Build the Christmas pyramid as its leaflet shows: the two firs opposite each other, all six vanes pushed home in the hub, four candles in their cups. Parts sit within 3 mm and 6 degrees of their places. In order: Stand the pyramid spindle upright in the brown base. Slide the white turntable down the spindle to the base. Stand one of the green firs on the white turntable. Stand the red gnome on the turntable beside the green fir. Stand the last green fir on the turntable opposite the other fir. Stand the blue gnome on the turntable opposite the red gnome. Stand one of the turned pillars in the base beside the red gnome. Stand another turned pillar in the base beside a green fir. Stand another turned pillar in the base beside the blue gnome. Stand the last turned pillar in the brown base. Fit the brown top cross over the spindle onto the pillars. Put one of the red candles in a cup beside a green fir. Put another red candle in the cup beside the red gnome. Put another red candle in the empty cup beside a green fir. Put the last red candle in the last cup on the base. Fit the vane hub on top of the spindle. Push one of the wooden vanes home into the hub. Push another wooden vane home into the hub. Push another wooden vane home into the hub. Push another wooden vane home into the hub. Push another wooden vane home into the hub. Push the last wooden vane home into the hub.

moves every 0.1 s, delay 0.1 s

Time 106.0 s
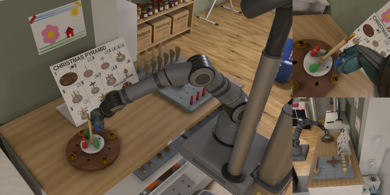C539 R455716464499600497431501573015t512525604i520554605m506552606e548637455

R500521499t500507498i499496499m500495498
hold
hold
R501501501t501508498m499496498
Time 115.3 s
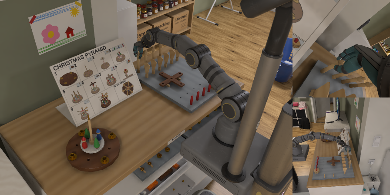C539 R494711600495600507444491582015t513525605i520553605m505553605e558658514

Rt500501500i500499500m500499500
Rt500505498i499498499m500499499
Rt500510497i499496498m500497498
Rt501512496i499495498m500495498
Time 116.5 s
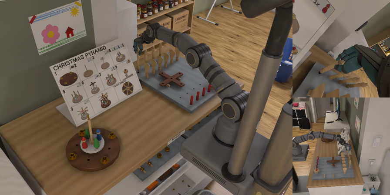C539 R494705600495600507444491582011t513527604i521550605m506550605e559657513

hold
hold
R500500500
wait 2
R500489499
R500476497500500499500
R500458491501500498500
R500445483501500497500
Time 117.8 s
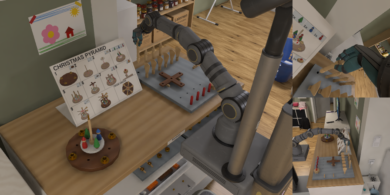C539 R493686593499600508444493582010t513527604i521550605m506550605e559649507

R496460435501501494500t502511497
R495467431500500494500
R494474428500500494500
R493480426499500495500
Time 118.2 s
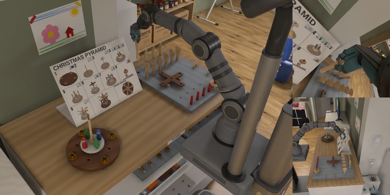C539 R492672574505599510444495583011t513527604i521550605m506550605e561635493

R491485425499500495500
R490488425498500496500
R488492424497499497500
R487495425496499497500
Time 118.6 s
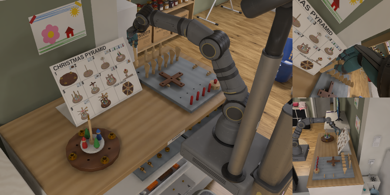C539 R489667551510599509444498583011t514527604i521550605m506550605e565627480

R485498425496499498500
R484501426495499498500
R482503427494499499500
R480505427494499500500
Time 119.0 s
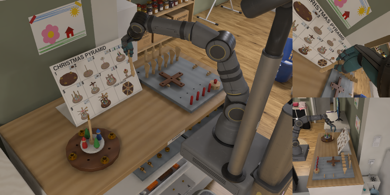C539 R485666527512599506443502582011t514527604i521550605m506550605e568624473

R478507428494499501500
R476508428494498502500
R474510429493498502500
R473511430494498503500
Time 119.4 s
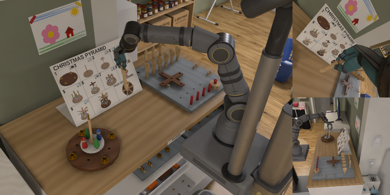C539 R478668505511599500442507581011t514527604i521550605m506550605e567624469

R472512431494498503500
R471511431495498504500
R469511432496497504500
R468511432498497505500
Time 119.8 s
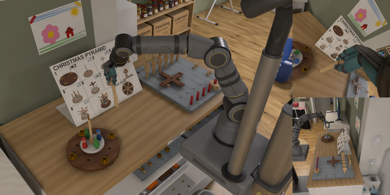C539 R469671483508599494440510579011t514527604i521550605m506550605e562626465

R467511433500497505500
R466512433502497505500
R466518435505496505500
R466526439507496506500
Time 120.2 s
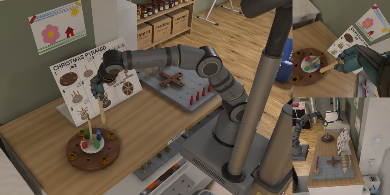C539 R459675462504600494437507577011t514527604i521550605m506550605e553633458

R471539448508496506500
R476551458508496506500
R484557471507497504500
R491557483505498503500
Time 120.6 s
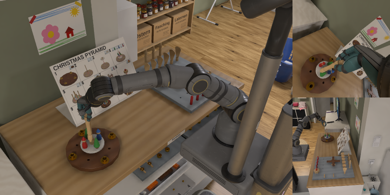C539 R449685444499600502434498575011t514527605i521550605m506550605e544644449

R496549492503498502500
R499538498
R500523500
hold
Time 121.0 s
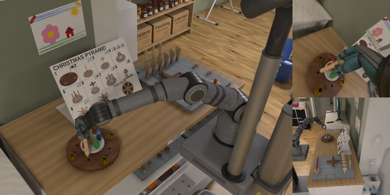C539 R446701440496600507432492573011t514527605i521550605m506550605e542648445

hold
hold
hold
hold
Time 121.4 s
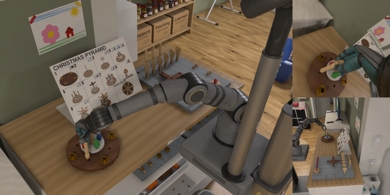C539 R446704440496600507432492573011t514527605i521550605m506550605e542648445

hold
hold
R501499502
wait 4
R500500502i499496499m499494497
R500501502500500499500
R500503502
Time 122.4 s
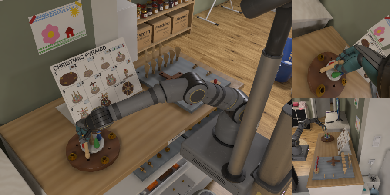C539 R446704440496600507432492573011t514527605i521550605m506550605e542648445

R500505502
R500507501
R500507501
R501507501
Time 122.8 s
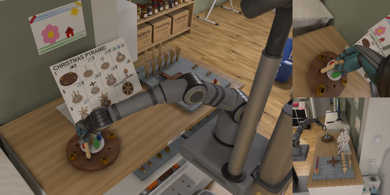C539 R446706440497600507432493573010t514527604i521551605m505550605e541649445

R501507501
R500499501
R500497501
Rt499511497i498494498m500496498
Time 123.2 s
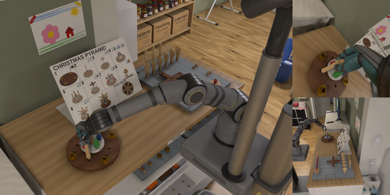C539 R446707440496600507432493573010t515527604i521551606m505549604e541649445

hold
hold
hold
R501496501
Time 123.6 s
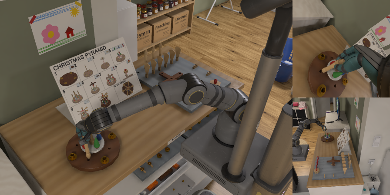C539 R446707440497600507432493573010t514527605i520551606m505549604e541649445

R501494501
R501494501
hold
hold
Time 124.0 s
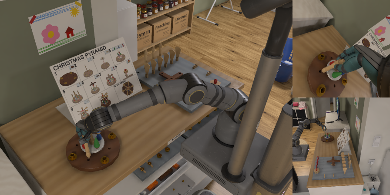C539 R446705440497600507432493573010t514527605i520551605m505549604e541649445

hold
R500499502499500500500
R500499502498500500500
R501499502497500501500
R501500501
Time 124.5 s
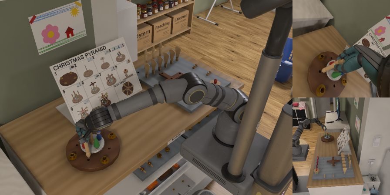C539 R446705440497600506432493573010t514527605i520551605m505549604e541649445

R501500501497500501500
hold
R501500501497500501500t499511497m500497499
R501500501
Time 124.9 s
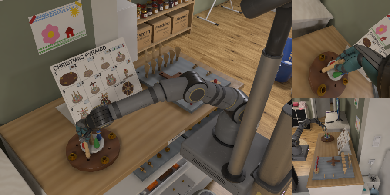C539 R446705440496600503432495573010t514527605i520551605m505549604e542648446

R501501501497500501500
R501501502
hold
hold
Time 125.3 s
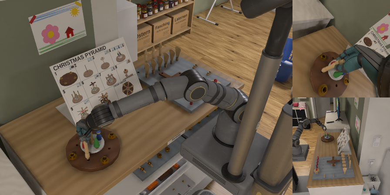C539 R446706440495600501432496573010t513528605i520551605m505550605e542647447

hold
R501500501
R500501501
R500503500500500499500
R500505500
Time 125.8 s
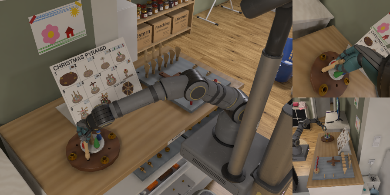C539 R446706440495600500432496573010t513528605i520551605m505550605e542646447

R500506500
R501507501
R501507501
R501508501
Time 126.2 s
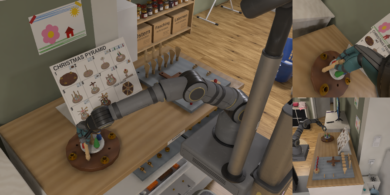C539 R446708440496600500432497573010t513528605i520551605m505550605e542647447

R501507501
R500506501
hold
hold
